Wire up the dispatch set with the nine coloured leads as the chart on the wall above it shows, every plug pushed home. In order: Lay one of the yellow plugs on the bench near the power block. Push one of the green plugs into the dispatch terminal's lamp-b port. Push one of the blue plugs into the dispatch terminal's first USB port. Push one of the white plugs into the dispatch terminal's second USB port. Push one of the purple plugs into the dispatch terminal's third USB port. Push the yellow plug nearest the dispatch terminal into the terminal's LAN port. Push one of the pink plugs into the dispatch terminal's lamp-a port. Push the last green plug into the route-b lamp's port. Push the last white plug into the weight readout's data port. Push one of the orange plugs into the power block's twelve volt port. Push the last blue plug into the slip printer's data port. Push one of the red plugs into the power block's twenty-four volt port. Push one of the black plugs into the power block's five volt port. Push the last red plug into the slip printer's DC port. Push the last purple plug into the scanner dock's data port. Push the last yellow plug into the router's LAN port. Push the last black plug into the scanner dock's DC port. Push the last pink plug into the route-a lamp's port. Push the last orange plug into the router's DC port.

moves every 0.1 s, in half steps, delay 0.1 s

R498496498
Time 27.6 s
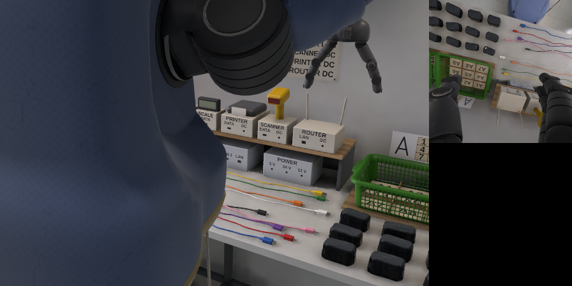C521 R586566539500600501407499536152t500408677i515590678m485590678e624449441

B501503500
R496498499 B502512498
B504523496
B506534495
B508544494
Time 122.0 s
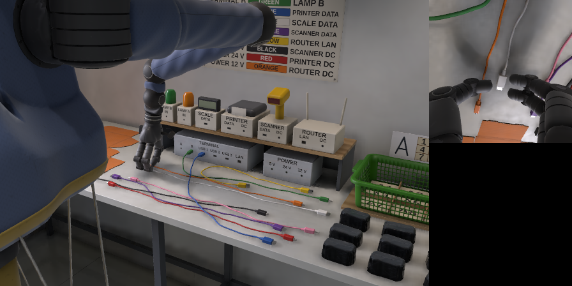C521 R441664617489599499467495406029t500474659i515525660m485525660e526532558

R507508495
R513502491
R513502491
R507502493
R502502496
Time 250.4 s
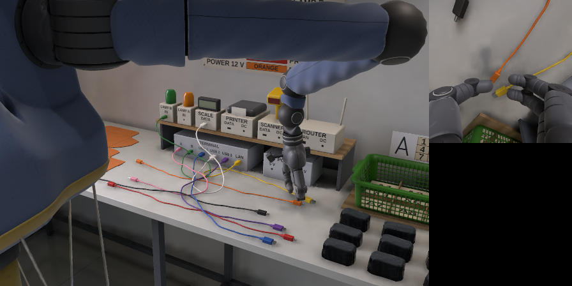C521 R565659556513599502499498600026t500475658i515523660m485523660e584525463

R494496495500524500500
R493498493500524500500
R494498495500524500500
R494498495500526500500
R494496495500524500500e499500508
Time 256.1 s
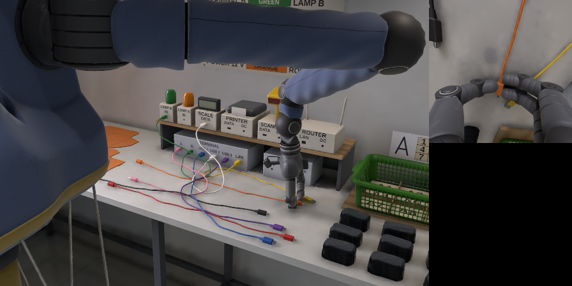C521 R564665554514599502530494595005t500484658i515511659m485512660e584529462

R489436505500498500500e503474490
R492428506500490500500
R495432506500482500500
R497456507498474501500e503478493
R500484510497466500500
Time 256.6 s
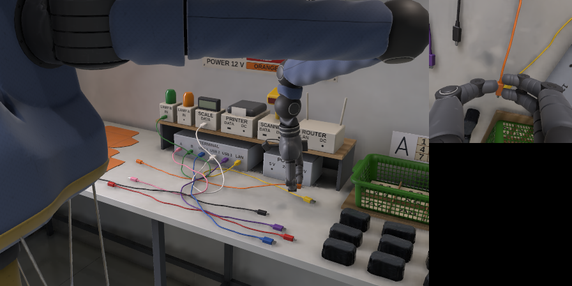C521 R562649556513599504521493598005t500484658i515511659m485512660e585522459

R498498511497464500500
R497500510500464500500
R499498508500464500500
R499498508500464500500
R497498510500464500500
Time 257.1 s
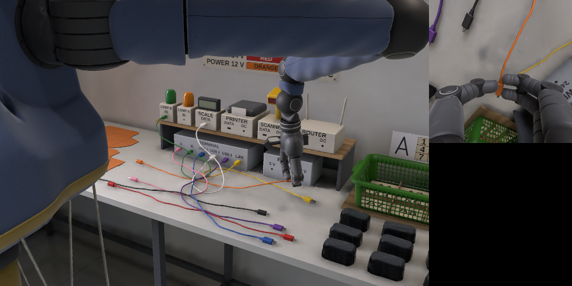C521 R562649558512599507487495599005t500484658i515511659m485512660e585521459

R497500510500466500500e502500499
R499500508500464500500e501494502
R498498511500464500500
R499498508500464500500
R499498508500464500500
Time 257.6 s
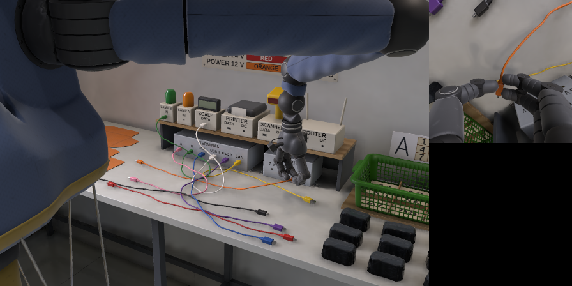C521 R562649561509599510455495589005t500484658i515511659m485512660e585520459

R497498510500466500500
R497498510500466500500
R497498510500464500500
R499500508500464500500
R499500508502464499500e500496503
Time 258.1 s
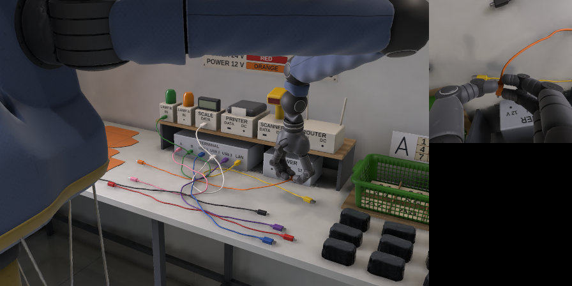C521 R562650564505599512428496569005t500484658i515511659m485512660e585520459

R500500510502466499500
R505504521500466500500
R510512532500470500500
R519522541499480498500
R524526544499490498500
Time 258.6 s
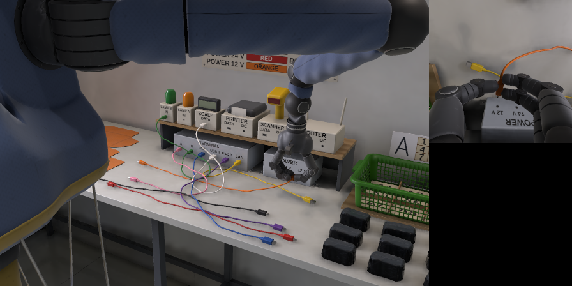C521 R564653570502599513411496545005t500484658i515511659m485512660e584521465

R518520536
R511510522
R505502511
R501500504
R498498501502500499500
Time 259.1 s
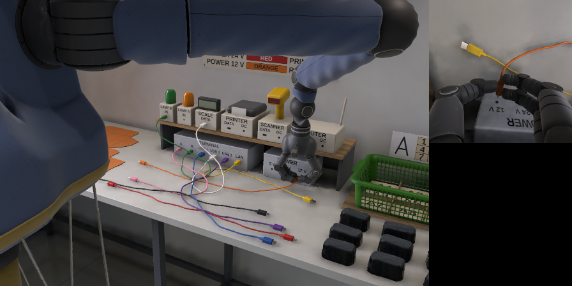C521 R569657577502599513409496542005t500484658i515511659m485512660e583523471

hold
hold
hold
hold
R501496504
R504496509
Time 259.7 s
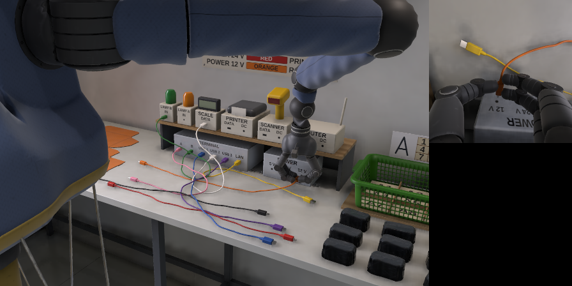C521 R569657578502599513409496542005t500484658i515511659m485512660e583523471

R505496511e498498518
R507498510
R504498509500500500500
R500500507
R499502506
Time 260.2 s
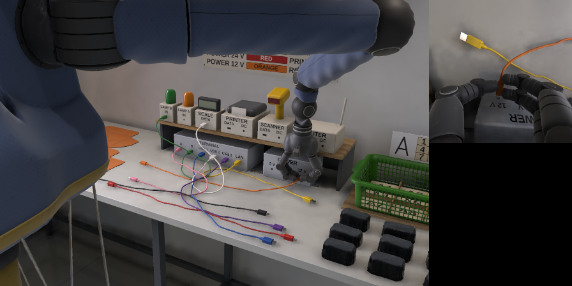C521 R571658581502599513409496542005t500484658i515511659m485512660e582522474

R501502504
R501500504
R501498504
R501498504
R501496504
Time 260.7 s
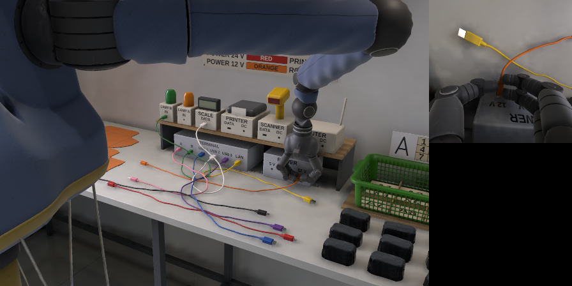C521 R571659582502599513409496542005t500485658i515511659m485512660e582523475

hold
hold
hold
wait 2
R503498508
R506498513
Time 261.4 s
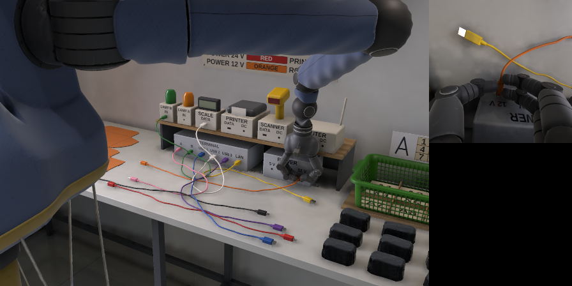C521 R571659582502599513409496542005t500485658i515511659m485512660e582523476

R506496515
R508496514
R504498509
hold
hold
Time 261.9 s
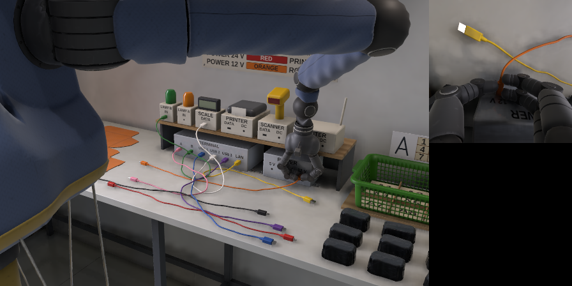C521 R572658583502599513409496542005t500484658i515511659m485512660e581523477

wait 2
R502498503
R499498498
Rt500509494i500495497m500493496
Rt500500499i500503500m500502499
Rt500494501i500509501m500508500
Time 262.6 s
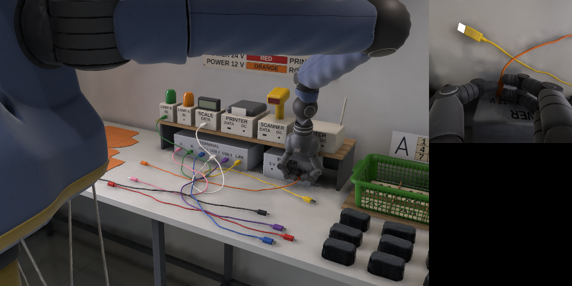C521 R572658583502599513409496542005t500484658i515512659m485513660e582523476

Rt500493501i500509501m500508500
Rt500493501i500508501m500508501
Rt500497500i500503501m500506502
Rm500505501
R496492498t500501500m500503501
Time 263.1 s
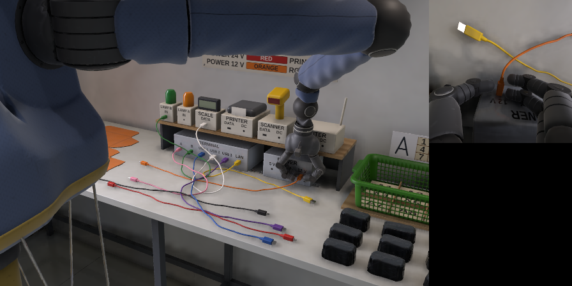C521 R572659583502599513409496542022t500477659i515521660m485522660e582523476

R493480490t500501500i500499500
R486466480m500499500
R476460466m500497500
R471464455e507486461
R474474460e505488469
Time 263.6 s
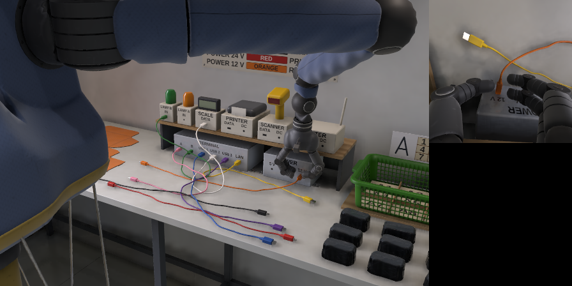C521 R569652578502599513409496542021t500478659i515521660m485522660e583520468

R480484472
R490492485
R493496493
hold
hold
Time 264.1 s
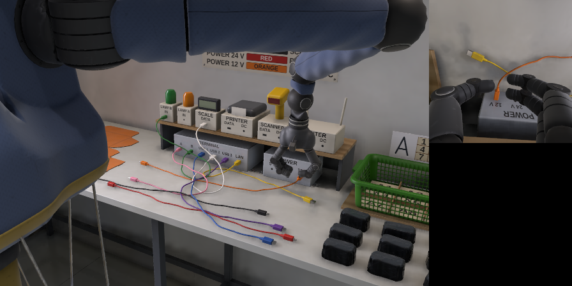C521 R566650573502599513409496542021t500478659i515521660m485521660e584519465

hold
R488492479
R477490460500504500500t500496500i500504500m500504500
R467492443500514500500
R464492435500524500500
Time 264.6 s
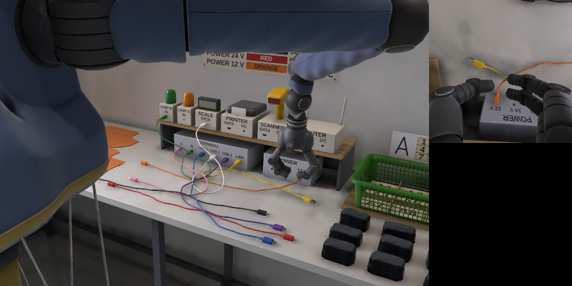C521 R562649565503599513411496546026t500475659i515523660m485523660e585519459

R466494438500530500500e503500459
R472496446498534501500
R474496450497536500500
R474496450497536500500
R473496448498536501500
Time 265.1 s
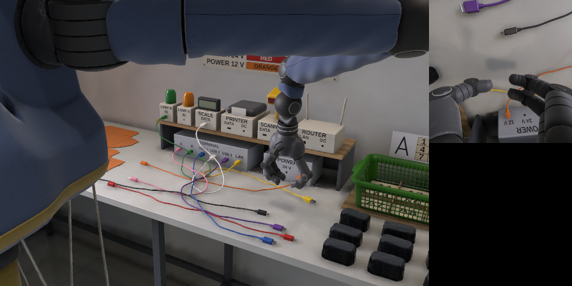C521 R555648550507599511430497572029t500474659i515525661m485525660e585520449

R475496447498536501500
R476496448498536501500
R476496448500536500500
R474496450500536500500e500500473
R473496448498536501500
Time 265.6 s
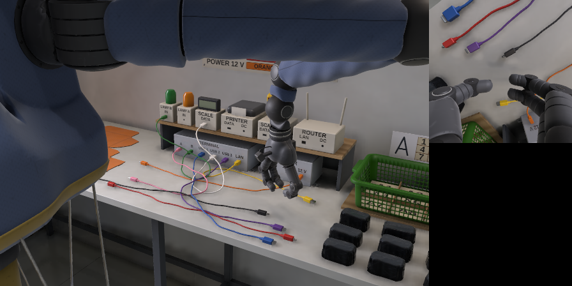C521 R549648536509599508459496591029t500474659i515525661m485525660e585521441

R474496450497536500500
R474498450497536500500
R476498448498534501500
R476496448500536500500
R476494448500536500500
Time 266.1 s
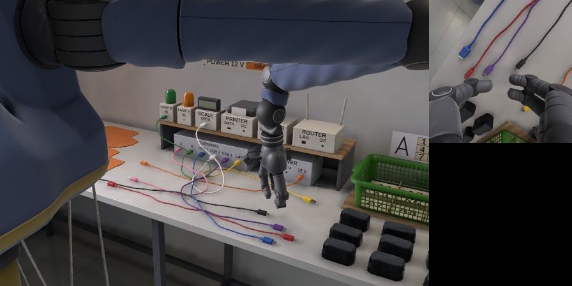C521 R543648522511599504491497600029t500474659i515525661m485525660e585522434

R473496448498536501500e499498474
R475498447498536501500
R475496451498536501500
R474500450498534501500
R475508451500534500500
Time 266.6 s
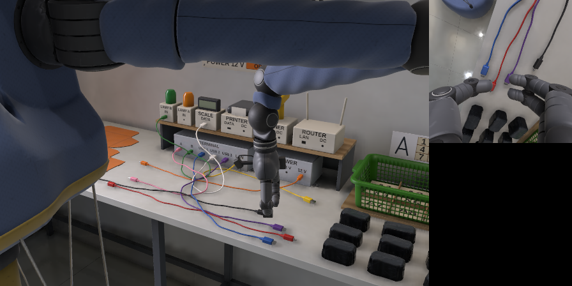C521 R537648509510599500525497597029t500474659i515525661m485525660e584523427

R481530459500528500500
R488546472498518501500
R491542487498508501500
R494528495500504500500
R496514498
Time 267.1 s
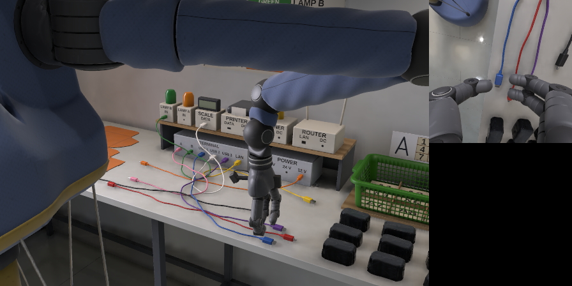C521 R534658502510599498540498592029t500474659i515525661m485525660e584527426

R498506497
hold
R497498500
hold
hold
R498508497502496499500
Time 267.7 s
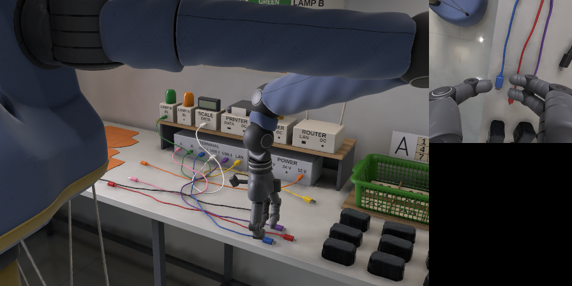C521 R534659502510600498540498592029t500474659i515525661m485525660e584527426

R497520495502492496500
R498524497502492496500e500506497
R499520498502496499500e499504496
R499516498e500502493
R496514498
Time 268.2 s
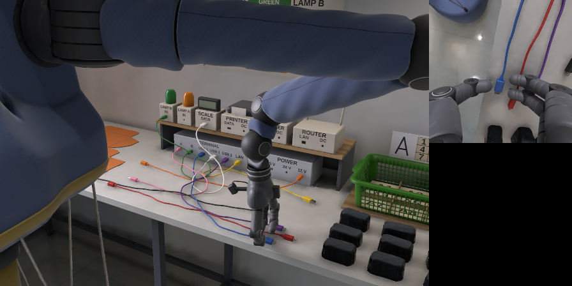C521 R534665502511599500536496593029t500474659i515525661m485525660e584529427

R497506500
R497504500
Ri500501500
hold
Rt500499500
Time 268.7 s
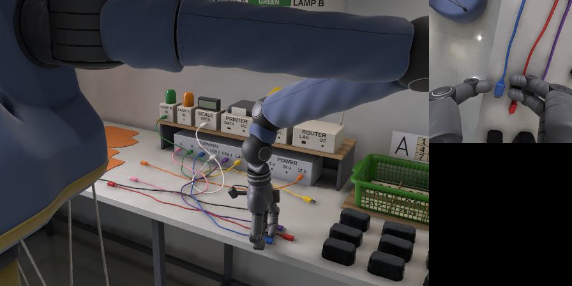C521 R534666502511599500536496593029t500474658i515524659m485525660e584529428

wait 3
R499498498t500504500i500497501m500495499
Rt500505501i500496501
Rm500495500
Rt500503500i500496501m500495500
Rt500503500i500496501m500495500
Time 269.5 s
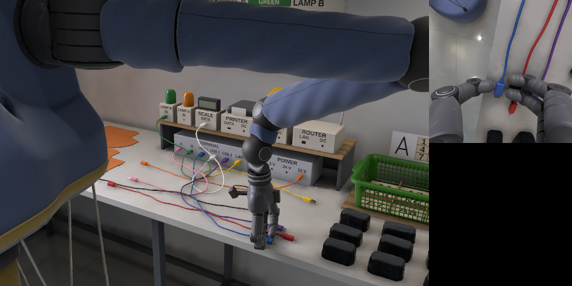C521 R534666502511599500536496593019t500478659i515520660m485519660e584529427

Rt500503500i500496501m500495500
Rt500503500i500495500m500495500
Rt500504500i500495500m500495500
Rt500499500i500495501m500501500
Ri500496501
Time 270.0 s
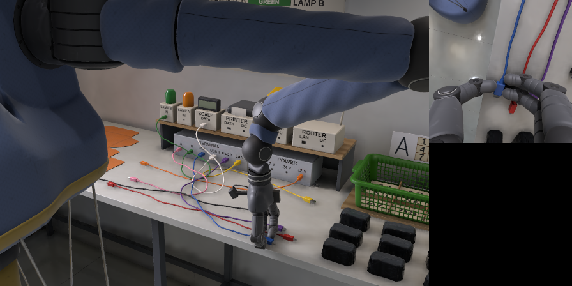C521 R534666502511599500536496593011t500481659i515515660m485515661e584529427

Ri500495500m500501499
Ri500495500
Ri500495500
Rt500504498i500499499m500497499
Rt500510496i500495497m500493497
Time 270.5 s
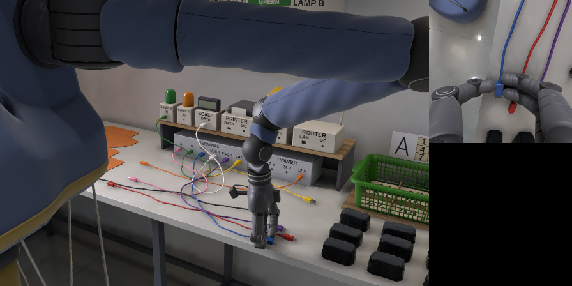C521 R534666502511599500536496593011t500480659i515510660m485516660e584529427

Rt500515493i500492495m500489495
Rt500514493i500490495m500489495
hold
Rt500514492m500488494
hold
Ri500489495
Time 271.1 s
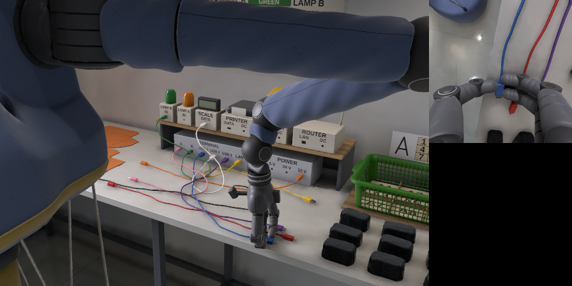C521 R534666502511599500536496593008t500482658i515510659m485515660e584529427

hold
hold
hold
R497488500
R496476501
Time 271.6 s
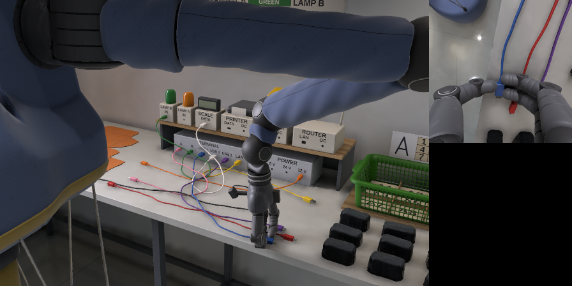C521 R534666502511599500536496593008t500482659i515510660m485515660e584529427

R491454501
R487434506500498500500
R486416522500492500500
R483412539499486498500e504470524
R477422565499476498500e508468560
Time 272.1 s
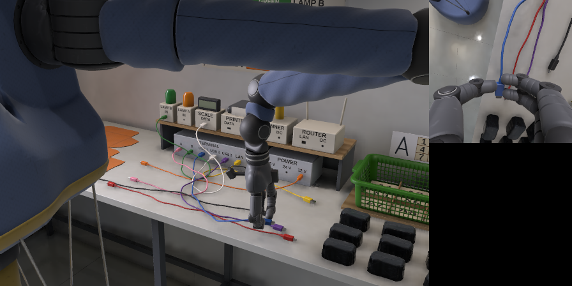C521 R532648506511599502530495595008t500482659i515510660m485515660e584524427

R471438584499466498500
R468448591499464498500
R468448591500464500500
R467452589500462500500e497468583
R469456588502462499500e493462581
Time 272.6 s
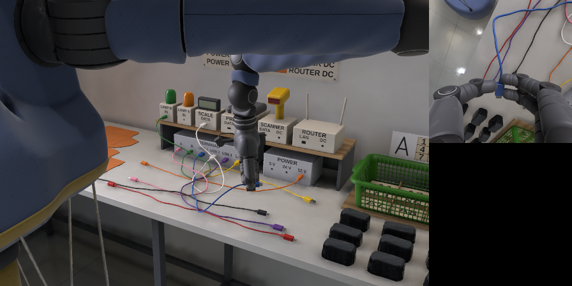C521 R524634529511599505497495600008t500482659i515510660m485515660e585516452

R468460591502464499500e488448587
R469464588500464500500e484452582
R468470591500462500500e484468575
R469478588501464502500e487486561
R472480588503464500500e485488559
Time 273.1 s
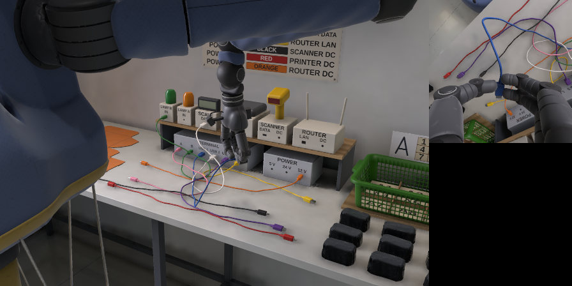C521 R516625554509599509463495593008t500482659i515510660m485515660e581505476

R472486588503464500500e482492561
R467490589503464500500e480496563
R467488589503462500500e478496562
R469488588503462500500e479496557
R469488588503464500500e475496559
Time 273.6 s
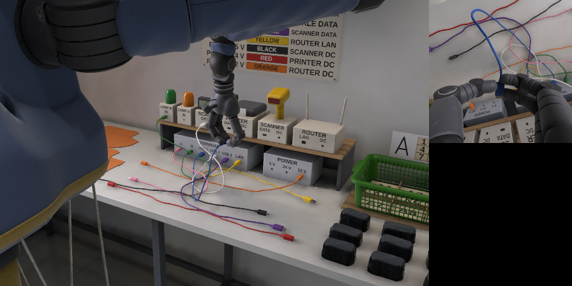C521 R508623579505599512434494575008t500482659i515510660m485515660e574502495

R469488588503464500500
R471490591503464500500
R480500590503468500500
R491506587503474500500e472510554
R506516574503482500500e482520537
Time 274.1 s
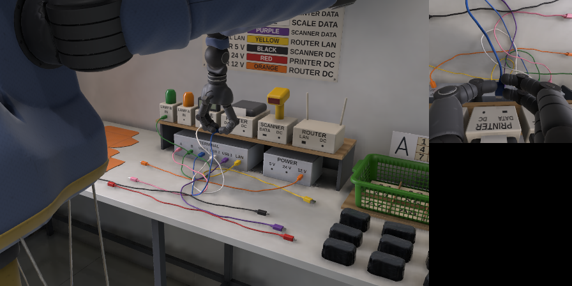C521 R503622603500599514414493551008t500482659i515510660m485515660e566502512

R517522559e492534523
R518520539502498499500
R513512522
R505506511
R501502504
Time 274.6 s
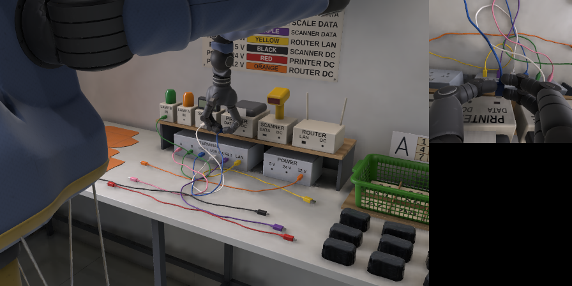C521 R507627614500599514412493547008t500482659i515510660m485515660e564506517

hold
hold
R499498498
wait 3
R501496504
R506496508
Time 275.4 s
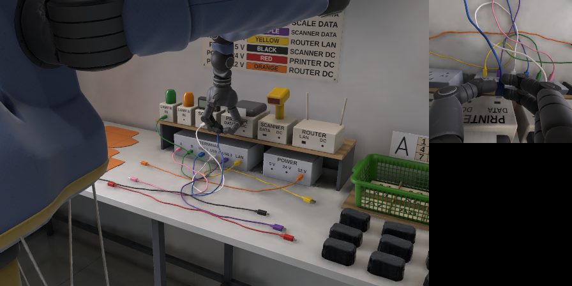C521 R507627615500599514412493548008t500482659i515510660m485515660e564507517

R507496510
R507496510
R503498508
R502502506500502500500
R501504504
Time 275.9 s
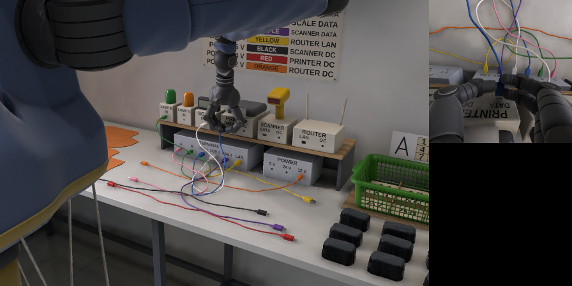C521 R509628617500599514413493548008t500482659i515510660m485515660e563507518

R501502504500500500500
R499500506
R500498507
hold
R503496508
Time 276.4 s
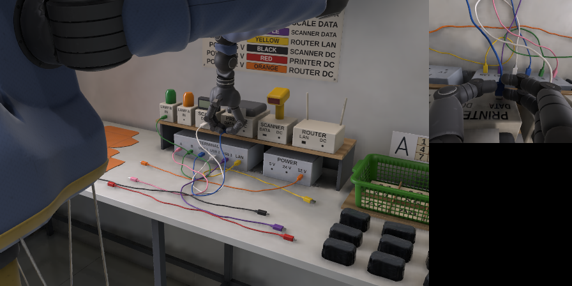C521 R510628618500599514413493548008t500482659i515510660m485515660e563508519

hold
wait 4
R497496500
R491496491
R488494484501500502500
R486490480
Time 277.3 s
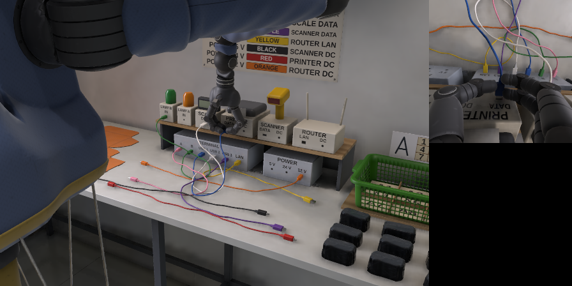C521 R509629617500599514413493548008t500482659i515510660m485515660e564508517

R488488484
R490490490
hold
hold
hold
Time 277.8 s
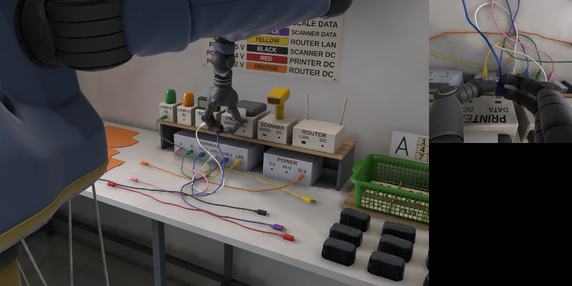C521 R507627614499599515413492548008t500482659i515510660m485515660e564508516

hold
hold
hold
R500496503497500502500
R502496506495498503500
R503496508496498505500
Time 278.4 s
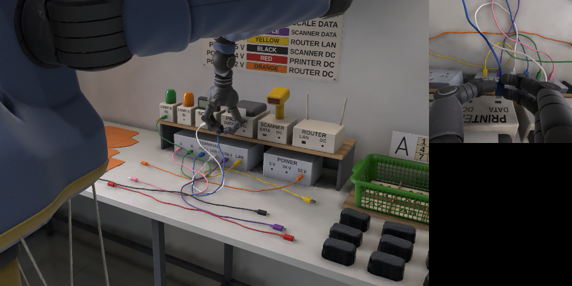C521 R508627615498599513413492548008t500482659i515510660m485515660e564508517

R503496505496498505500
R503496505495498503500
R502496506497498502500e494498509
R502498506
R501500504
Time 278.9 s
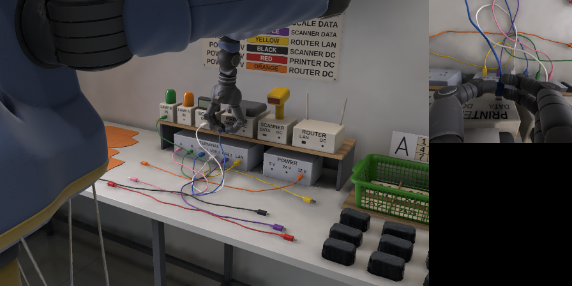C521 R509627616494599510412490547008t500482659i515510660m485515660e563507518

R498504504
R499504506
R501500504
R501498504
R501498504
